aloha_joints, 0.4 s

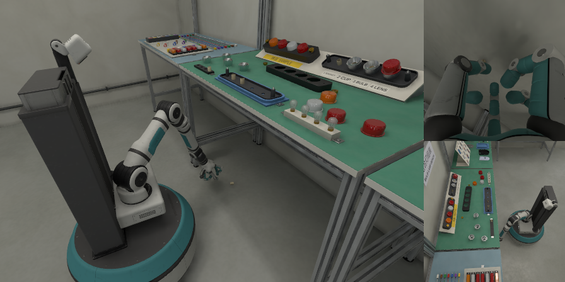R joints -38 54 104 -78 24 31, 567 265 99, 45 -15 -88, 19 98 -7, 31, tips 0 -22 143, 26 -8 109, 16 22 108, -13 18 146, -26 -8 108. Torso joints 41. Base. Camera 109 -882 1167, 31 79 -53, 92 -39 -6
[-0.655, 0.948, 1.812, -1.369, 0.414, 0.544, 0.20, 0.000, -0.022, 0.143, 0.026, -0.008, 0.109, 0.016, 0.022, 0.108, -0.013, 0.018, 0.146, -0.026, -0.008, 0.108, 0.041, 0.000, 0.000, 0.000]

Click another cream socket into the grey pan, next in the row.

[-0.627, 1.052, 1.689, -1.547, 0.480, 0.513, 0.20, 0.000, -0.022, 0.144, 0.026, -0.008, 0.109, 0.016, 0.021, 0.108, -0.013, 0.017, 0.146, -0.026, -0.008, 0.108, 0.041, 0.000, 0.000, 0.000]
